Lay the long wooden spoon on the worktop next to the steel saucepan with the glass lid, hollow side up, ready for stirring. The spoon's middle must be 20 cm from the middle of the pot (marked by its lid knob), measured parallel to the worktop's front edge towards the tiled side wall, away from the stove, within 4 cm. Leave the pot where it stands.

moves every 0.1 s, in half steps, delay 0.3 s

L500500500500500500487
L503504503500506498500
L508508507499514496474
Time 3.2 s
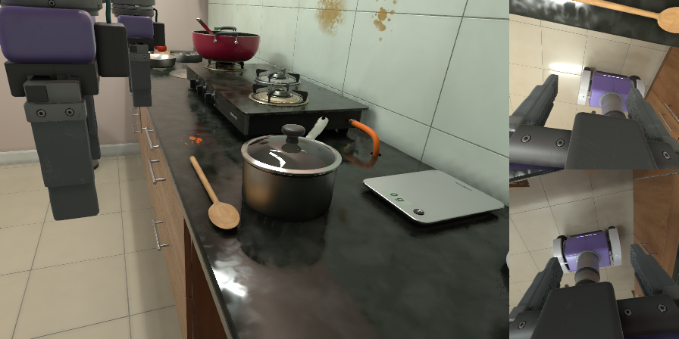C525 R461538315500600500536500407094e419435271 L447541401500600500536500407094e384444387

L511514514497522495500
L516518517496528493461
L517522521496532493500
L519522521496534491472
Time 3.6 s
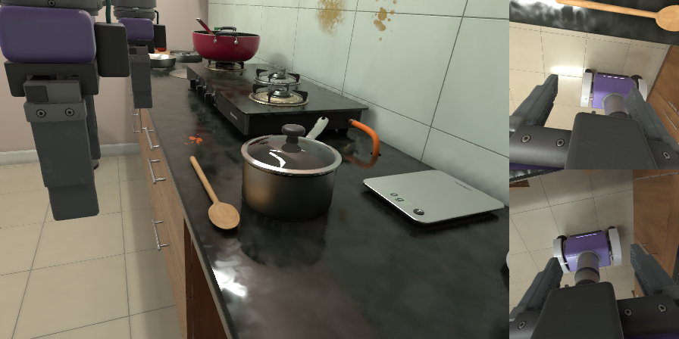C525 R461538315500600500536500407094e419435271 L448543402502600499529499404092e384445388

L519520522496534491500
L517520523496534491500
L517520521496536491500
L517518521496536491500
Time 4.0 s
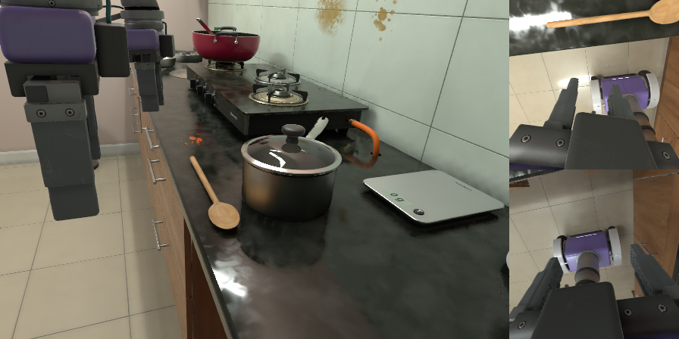C525 R461538315500600500536500407094e419435271 L452547407508600495504495400042e385449393

L517518523496534491500
L517520523496534491500
L517520521498534490500
L517518521498534492500
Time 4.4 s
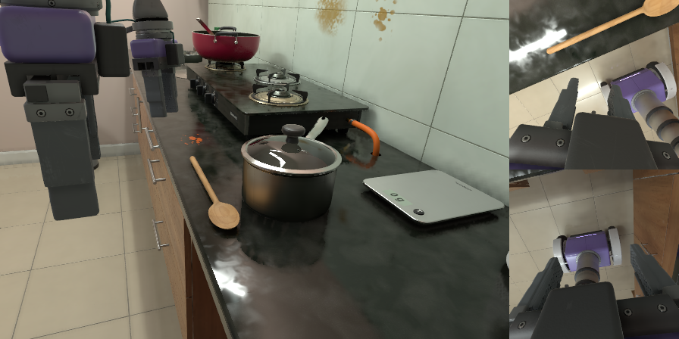C525 R461538315500600500536500407094e419435271 L456552412512599489477492403042e386456399

L517518521496534493500
L515520521496534491500
L515522521496534491500
L516522519496534491500
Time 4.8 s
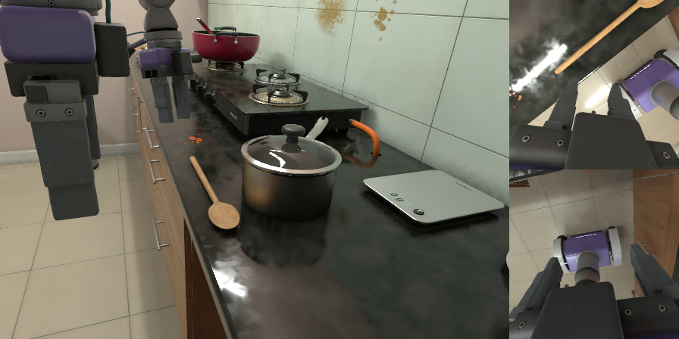C525 R461538315500600500536500407094e419435271 L459556416515597483452492413042e387463404

L518522517496534491500
L518524517496534491500
L515526513496534491500
L514528509496534493500
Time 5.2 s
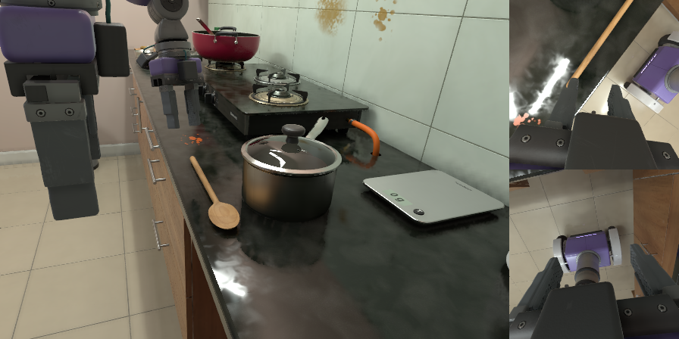C525 R461538315500600500536500407094e419435271 L463561421516596476430494429042e389474409

L513526505498532492500
L510526498498528492500
L507520494499522494500
L505512495499516496500
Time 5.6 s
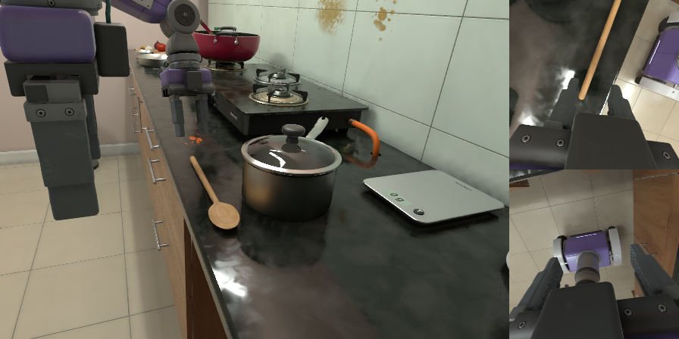C525 R461538315500600500536500407094e419435271 L466566424515594469414497450042e393486411

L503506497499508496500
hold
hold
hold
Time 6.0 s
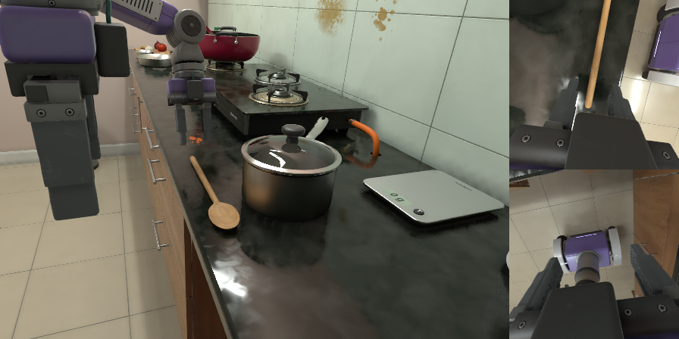C525 R461538315500600500536500407094e419435271 L468570423513593466407500463042e396493410

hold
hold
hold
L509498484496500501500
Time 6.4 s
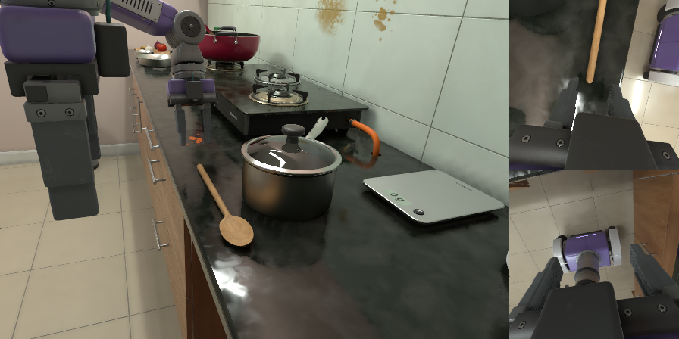C525 R461538315500600500536500407094e419435271 L468570423514593465407501464042e396493410

L518496468494500499500
L523494456493500497500
L525494454493500497500
L519500463494500499500
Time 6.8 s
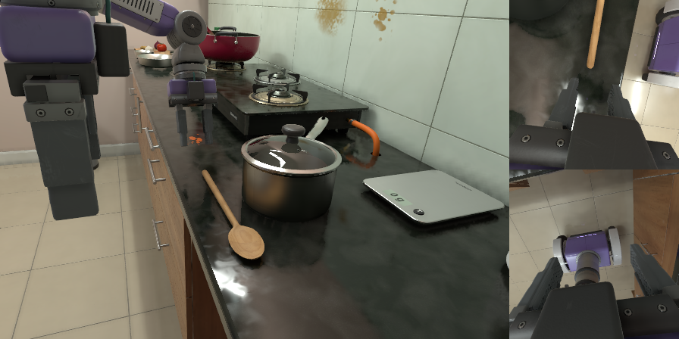C525 R461538315500600500536500407094e419435271 L469570420514592463407500464042e396494410

L512506479496500499500
L506504490
hold
hold
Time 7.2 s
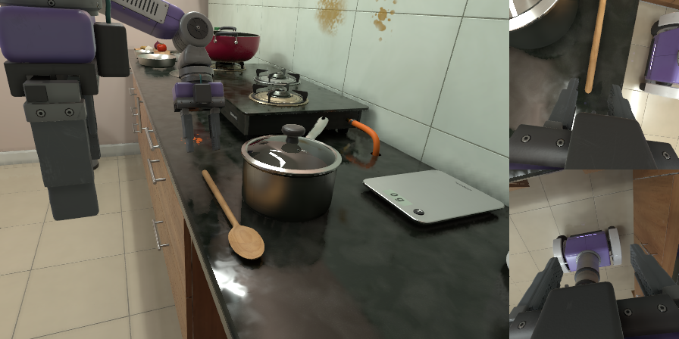C525 R461538315500600500536500407094e419435271 L473570412515590459407499464042e399494408

hold
L507500486504500501500
L516498472509500502500
L516500472509498504500
